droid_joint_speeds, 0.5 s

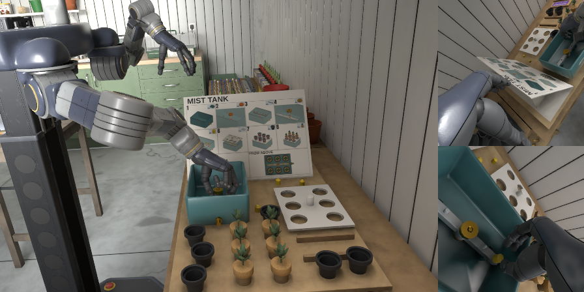R joints 42 86 -115 117 33 -76 82, 442 -166 86, 2 -25 -97, 100 9 0, 21, tips 15 29 124, 24 65 126, 7 65 125, -10 41 66, -22 39 60. L joints 87 94 -36 130 114 -93 29, 300 227 361, 0 0 -100, -92 40 0, 96, tips 15 12 123, 21 -106 124, 4 -106 125, -13 -107 122, -28 -104 102. Torso joints 563. Base. Camera 477 -1002 560, -3 93 -37, 100 1 -6

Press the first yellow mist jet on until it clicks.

[-0.29, -0.09, -0.15, -0.07, -0.11, -0.36, 0.10, 0.78, 0.000, 0.000, 0.000, 0.000, 0.000, 0.000, 0.000, 0.000, 0.000, 0.000, 0.000, 0.000, 0.000, 0.000, 0.000, 0.00, 0.00, 0.00, 0.00, 0.00, 0.00, 0.00, 0.00, 0.000, 0.000, 0.000, 0.000, 0.000, 0.000, 0.000, 0.000, 0.000, 0.000, 0.000, 0.000, 0.000, 0.000, 0.000, 0.000, 0.000, 0.000, 0.000]
